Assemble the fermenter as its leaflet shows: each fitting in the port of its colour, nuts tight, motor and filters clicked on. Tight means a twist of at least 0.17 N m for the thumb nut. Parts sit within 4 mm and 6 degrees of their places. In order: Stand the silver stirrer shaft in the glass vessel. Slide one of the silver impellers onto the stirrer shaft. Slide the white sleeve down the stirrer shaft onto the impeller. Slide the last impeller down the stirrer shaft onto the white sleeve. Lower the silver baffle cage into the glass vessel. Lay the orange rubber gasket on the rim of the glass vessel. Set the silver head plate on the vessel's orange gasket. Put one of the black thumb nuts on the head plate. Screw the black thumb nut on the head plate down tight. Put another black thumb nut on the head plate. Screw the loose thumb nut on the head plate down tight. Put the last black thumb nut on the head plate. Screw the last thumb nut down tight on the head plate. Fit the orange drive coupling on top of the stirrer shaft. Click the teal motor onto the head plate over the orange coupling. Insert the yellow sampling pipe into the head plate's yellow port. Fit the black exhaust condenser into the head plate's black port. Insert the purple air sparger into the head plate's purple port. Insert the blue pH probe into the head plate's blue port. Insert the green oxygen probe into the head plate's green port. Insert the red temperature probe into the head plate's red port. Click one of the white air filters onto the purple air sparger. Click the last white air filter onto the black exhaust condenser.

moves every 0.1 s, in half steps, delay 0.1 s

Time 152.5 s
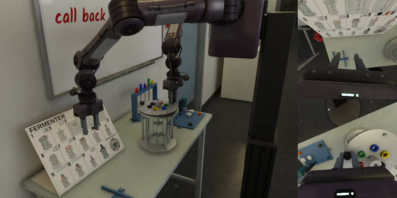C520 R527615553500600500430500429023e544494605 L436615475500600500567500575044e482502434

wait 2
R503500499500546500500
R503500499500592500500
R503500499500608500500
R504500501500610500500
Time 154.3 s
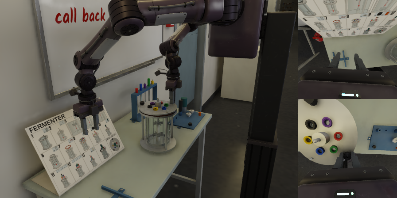C520 R527615554500600500546500589023e558516614 L436615474500600500566500575044e482502434

R506500499500608500500e510522499
R506500499500610500500
R504500498500608500500e501508498
R504500498500608500500e496496499
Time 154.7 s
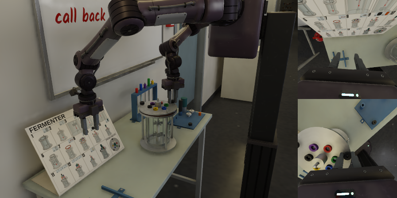C520 R527615554500600500597500525023e561521614 L436615475500600500567500575044e482502434

R504500498500608500500
R504500498500608500500e497498501
R504500498499608502500
R503500499499608502500e498498499
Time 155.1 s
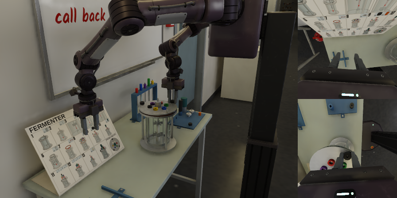C520 R527615554500600501584500445023e560521614 L436615475500600500566500575044e482502434

R503500499499608502500e497494501
R503500499499608502510
R503500499500608500500
R503500499500600500500e507516497
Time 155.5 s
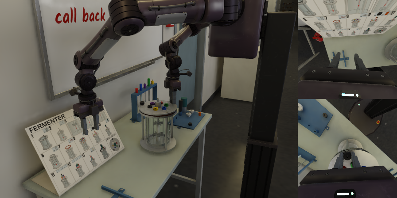C520 R527615553500600500516500401023e561522614 L436615474500600500566500575044e482502434

R503500499499562502500
R503500499500522500500
hold
R502498501500492500500
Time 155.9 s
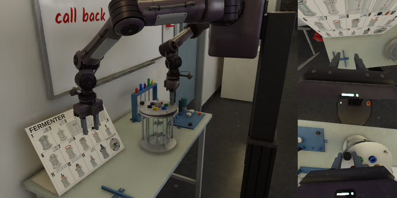C520 R527615553500600500468500405033e562524614 L436615474500600500566500575044e482502434

R502498501499452502500
R502500501499412502500
R503500502500396500500e484478499
R504498501500392500500
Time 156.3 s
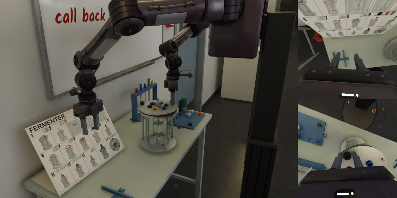C520 R527615553500600500502500400033e562523614 L436615474500600500566500575044e482502434

R503498499500390500500
R503500499500392500500
R502498501500392500500e482474495
R503498499500392500500
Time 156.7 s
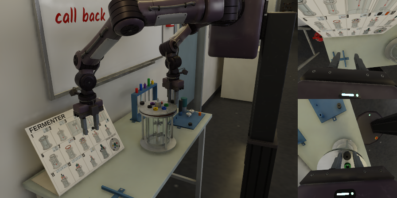C520 R527615553500600500576500435033e559518614 L436615474500600500566500575044e482502434

R502498501500392500500
R503500502500392500500e484474494
R503500502499392502500
R503498499500392500500
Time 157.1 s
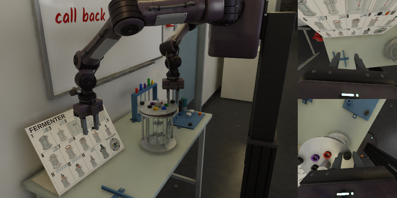C520 R527615553500600500599500512033e555512613 L436615474500600500566500575044e482502434

R504498501500392500500e482474491
R502498501500392500500
R503498499500392500500
R503498499500392500500e482470488
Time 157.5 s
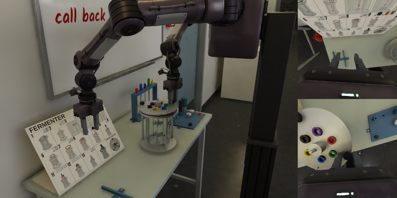C520 R527615553500600500558499582033e551507611 L436615474500600500566500575044e482502434

R504500501500392500500
R503500502500392500500
R502498501500392500500e493488496
R502498501498392499500e503504502
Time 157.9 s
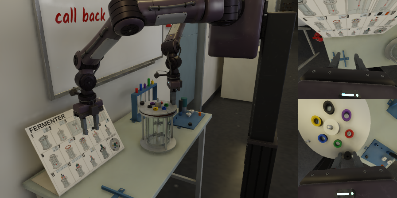C520 R527615553500600501479499598033e548500608 L436615474500600500566500575044e482502434

R503500502498392499500
R503500502500392500500e498498499
R503498499500392500500e498500499
R503498499500392500500e502504504
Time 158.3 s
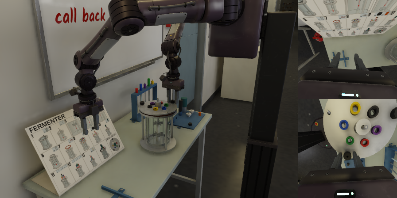C520 R527615553500600501413500550033e547500608 L436615475500600500566500575044e482502434

R502498501500392500500
R503500502500392500467
R502500501500392500500
R503498499500400500500
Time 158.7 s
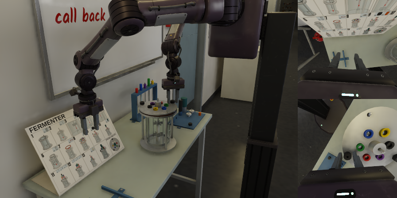C520 R527615553500600501405500470033e546498607 L436615474500600500566500575044e482502434

R503498499500438500500
hold
hold
R502500501500500500500
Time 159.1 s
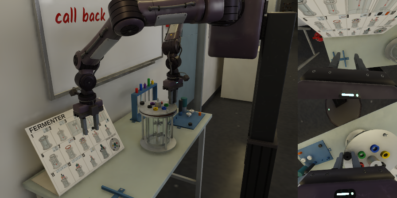C520 R527615553500600501430500429024e544494604 L436615474500600500566500575044e482502434

hold
hold
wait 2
R502500501500546500500
R502500501500592500500
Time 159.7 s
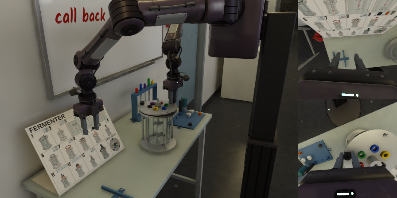C520 R527615553500600501430500429024e544494604 L436615474500600500566500575044e482502434

R502500501499608502500
R503500502499608502500
R503500502500608500500
R504500501499608502500
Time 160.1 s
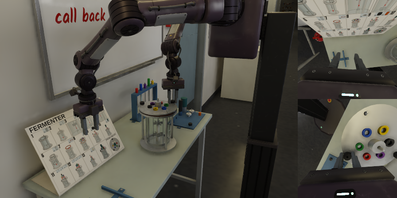C520 R527615553500600500400500497024e548501608 L436615474500600500566500575044e482502434

R504500501499608502500
R504500501500608500500
R504500501500608500500
R504500501502608501500e513522509
